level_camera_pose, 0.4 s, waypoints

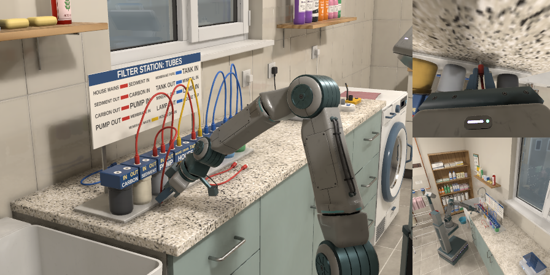R -141 587 1518, -63 69 35, -31 18 -93, 13. Base. Camera 1523, -1 26 96, 100 2 0
R465647629437569535469518407013 B500500500

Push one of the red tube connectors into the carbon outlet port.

R467628624440573534465515408000
